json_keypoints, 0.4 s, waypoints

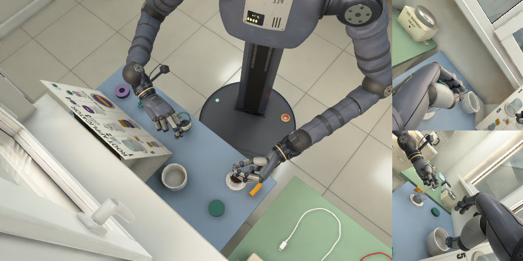R 429 -201 172, 44 37 -82, 37 76 54, 60, tips 15 9 125, 23 85 126, 7 84 125, -10 40 66, -21 39 60. L 475 34 126, 20 -97 -11, -96 -21 17, 0, tips 15 -41 124, 24 -53 126, 6 -53 125, -10 -43 56, -22 -42 51. Base. Camera 809 60 1144, -38 -17 -91, -31 95 -5
{"right": {"points": [376.3, -244.9, 270.6, 414.0, -231.3, 150.6, 443.8, -170.6, 193.6], "thumb": [14.8, 9.4, 124.5], "index": [23.5, 84.9, 125.6], "middle": [6.5, 84.3, 125.1], "ring": [-9.8, 40.1, 65.9], "little": [-21.5, 39.1, 59.7]}, "left": {"points": [451.4, 150.9, 139.7, 465.4, 31.9, 127.9, 484.6, 36.2, 124.4], "thumb": [14.9, -40.9, 124.0], "index": [23.9, -52.5, 125.7], "middle": [6.4, -52.7, 125.2], "ring": [-10.2, -42.7, 56.0], "little": [-22.0, -41.8, 50.8]}, "base": [0.0, 0.0, 0.000]}

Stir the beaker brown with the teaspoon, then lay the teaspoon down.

{"right": {"points": [376.7, -244.7, 271.1, 414.2, -231.2, 150.9, 444.2, -170.2, 194.2], "thumb": [14.9, 8.8, 124.5], "index": [23.5, 84.7, 125.6], "middle": [6.5, 84.0, 125.1], "ring": [-9.7, 40.2, 65.9], "little": [-21.4, 39.2, 59.5]}, "left": {"points": [451.8, 149.3, 139.4, 465.6, 30.3, 127.6, 485.0, 34.6, 124.1], "thumb": [16.5, -53.9, 119.1], "index": [22.4, -46.8, 123.5], "middle": [6.0, -46.3, 121.4], "ring": [-9.7, -41.5, 56.5], "little": [-21.3, -41.0, 51.4]}, "base": [0.9, 0.0, 0.001]}
